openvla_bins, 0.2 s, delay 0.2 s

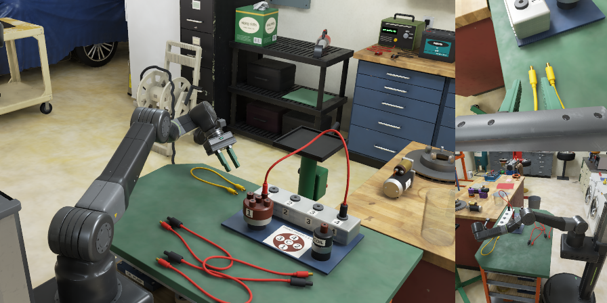R 17 54 1801, 47 87 -16, -78 33 -54, 31. Base. Camera 904, 2 -90 -43

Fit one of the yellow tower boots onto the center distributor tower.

132 136 127 128 128 128 72 128 128 128
